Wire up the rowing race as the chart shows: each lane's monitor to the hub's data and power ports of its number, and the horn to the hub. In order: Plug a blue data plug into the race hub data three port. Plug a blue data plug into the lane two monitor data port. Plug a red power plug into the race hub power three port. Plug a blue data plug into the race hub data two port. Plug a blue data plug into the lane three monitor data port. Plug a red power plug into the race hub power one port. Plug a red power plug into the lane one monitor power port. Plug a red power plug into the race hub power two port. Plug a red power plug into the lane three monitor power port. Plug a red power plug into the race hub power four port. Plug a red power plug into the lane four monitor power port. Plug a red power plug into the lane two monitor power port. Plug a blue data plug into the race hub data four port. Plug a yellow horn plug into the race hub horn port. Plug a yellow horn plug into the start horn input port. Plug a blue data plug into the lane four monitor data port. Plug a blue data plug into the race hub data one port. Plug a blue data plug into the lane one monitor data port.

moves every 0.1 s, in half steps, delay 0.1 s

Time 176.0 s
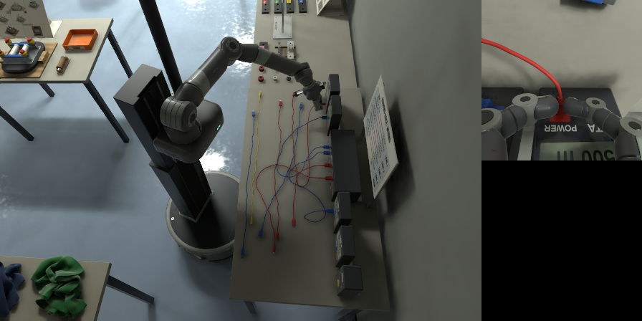C558 R582863554543590501509494599004t500484659i530623658m500511661r470626655e466752544

R490502502502494495500t500499500i500499500m500501500r500499500
R485506505503486492500t500498500i500499501m500502500
R486512504502490495500t500496500m500504500
R494516501t500495500m500505500r500498501
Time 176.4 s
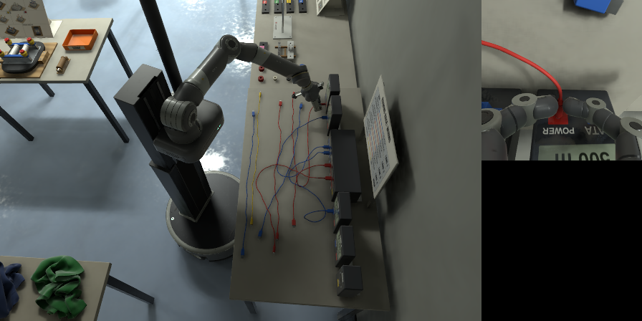C558 R580864554547588505503493600007t500482659i530624658m500513661r470621660e464750545

R500512500m500506500
R500504500t500499499i500501500
Rm500502499r500504496
hold
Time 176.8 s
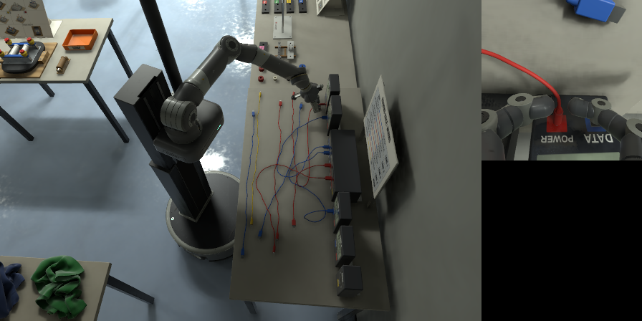C558 R580866554547588505503493600015t500479658i530625657m500518661r470616665e465751545

hold
Ri500501499
hold
Rt500504500m500497500r500509492
R500498500t500505500m500495500
Rt500505500
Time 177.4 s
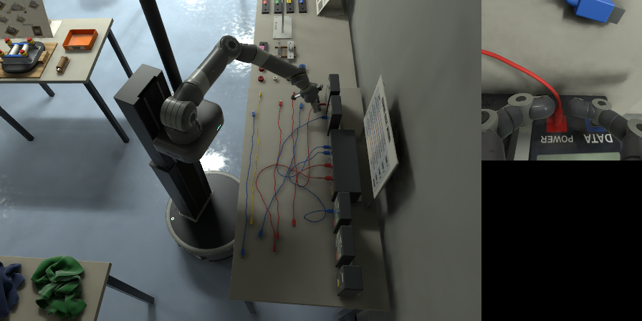C558 R580866555547588505503493600012t500481658i530623658m500516660r470618663e464751545

Rt500504500m500495500
Rt500504500m500495500
R504496500t500501500m500495500
R511494499t500498500m500495500
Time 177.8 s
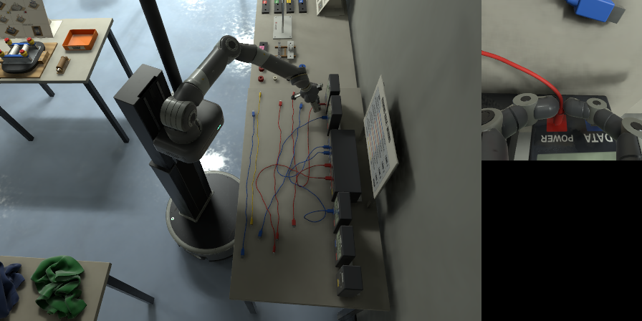C558 R580866555547588505503493600002t500485658i530623658m500511660r470620661e465751545

R514496498501500497500t500503498i500501499m500495497r500504497
R516498497t500510494i500498502m500485490r500501499
R519498498t500517490i500495505m500477483r500497503
R523496498500500500500t500519489i500491507m500474481r500492506
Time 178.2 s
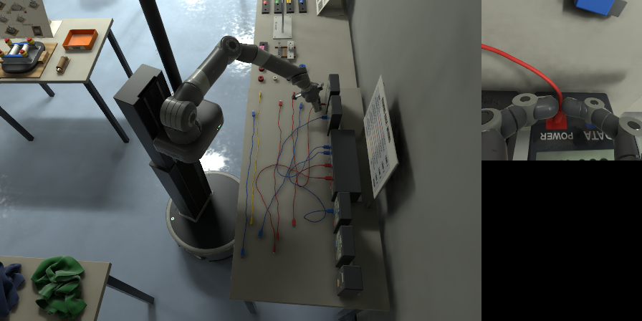C558 R581865555547588505503493600001t500484658i530622659m500509660r470622659e465751545

Ri500491507r500492506
Ri500492506r500492506
R508496503i500492505r500492505
R501496502i500493505r500492505
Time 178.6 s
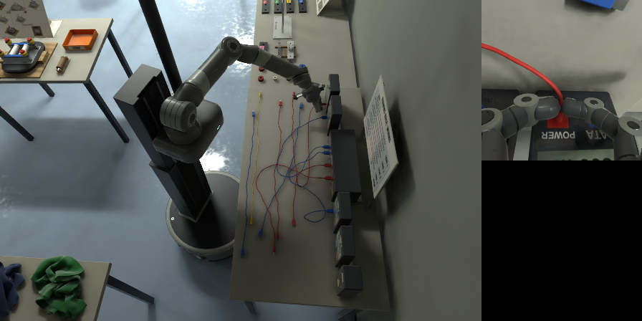C558 R582865554547588505503493600000t500486657i530612668m500509659r470613667e466752544

Ri500494504r500492505
R501498502i500494503m500474481r500492505
Ri500499500r500492505
Ri500499500r500494503
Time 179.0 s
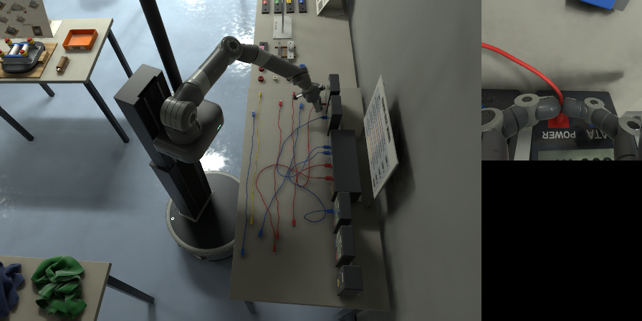C558 R582865554547588505503493600000t500486657i530603673m500509659r470603673e466751544

Ri500497501
R501496502t500512492i500501499m500481486r500505497
R499496503t500501498i500513491m500497496r500516490
R495496504t500492501i500516490m500510500r500519488
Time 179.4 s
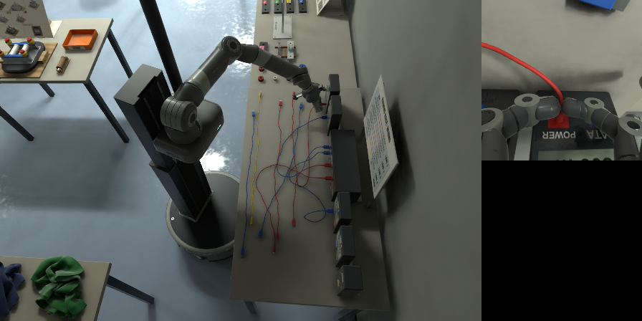C558 R582865554547588505503493600000t500486657i530602673m500509659r470599675e466751544

R492492502t500490502i500516489m500513501r500516489
R482474500t500490501i500512491m500513501r500514489
R472454493500502500500t500495500m500506501
R461440474500508500500
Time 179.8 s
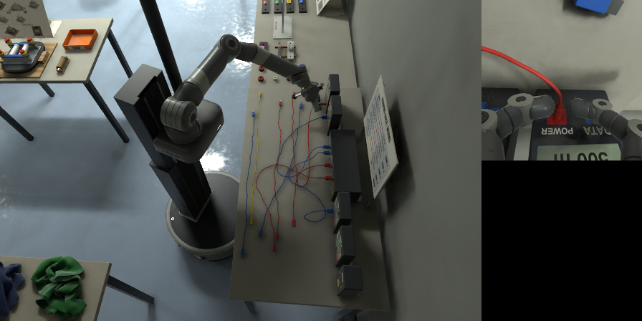C558 R580863554547588505503492600018t500478659i530620661m500520660r470619662e464748545

R454440449500514500500m500499500
R456460426500522500500t500501500e460452510
R465486406499528503500e476474505
R472500398499530503500e491482500
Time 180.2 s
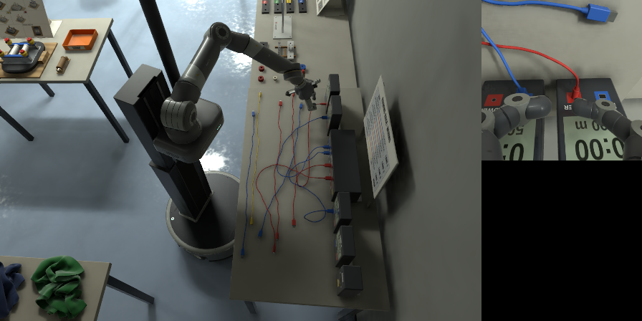C558 R569851542548588500516491598021t500476658i530624657m500521660r470625657e455734548

R473504396501530502500e501488497
R471504396501530502500
R473504396498530501500
R474504397498528501500
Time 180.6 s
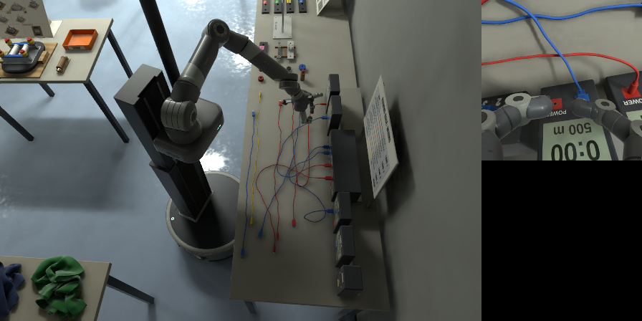C558 R563851519546588490537491592021t500477658i530624657m500521660r470625657e456730546

R472504398500528500500e517492490
R471504396500530500500e516500492
R473504396501530502500e522500490
R474504397501528502500e530496484
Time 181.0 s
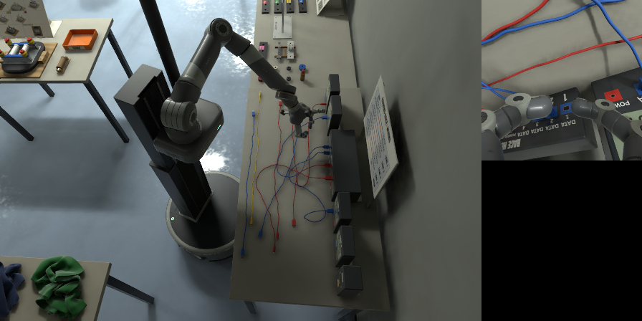C558 R558852498544588482555490583021t500477658i530624657m500521660r470625657e459729545

R474504397500528500500e530498484
R472502398500530500500e532500483
R472502398500530500500e536502478
R474504397500528500500e543504473
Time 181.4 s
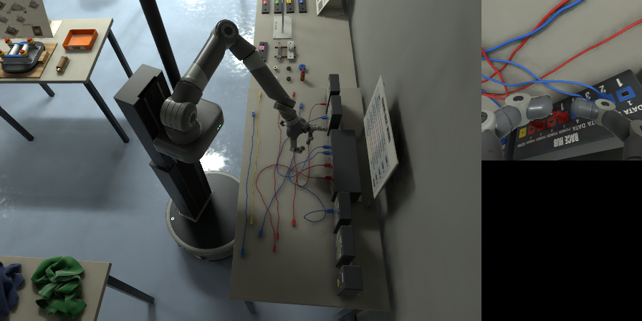C558 R551853472538588472574489566021t500477658i530624657m500521660r470625657e468728540

R474504397500528500500e543504473
R472504398500530500500e545506470
R472504398500530500500e549508464
R474502397500528500500e550508461
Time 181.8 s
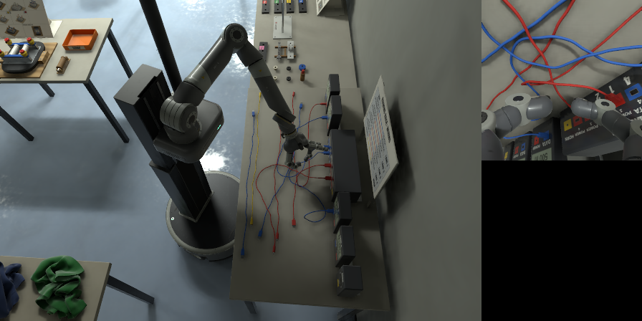C558 R544854449531589465587489548021t500477658i530624657m500521660r470625657e478730533

R474502397502528499500e552508456
R472504398502528499500e555508448
R474504397500528500500e552508447
R475504399500528500500e553510440
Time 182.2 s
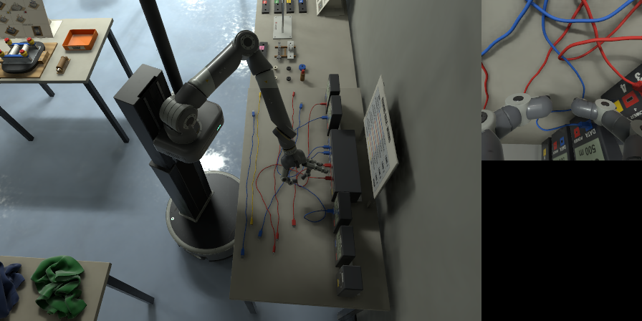C558 R538855426523589460595488528021t500477658i530624657m500521660r470625657e490732521

R475506399500528500500e551512439
R476512407500526500500e547520440
R481522418500520500500e542526443
R486526438500514500500e533528453
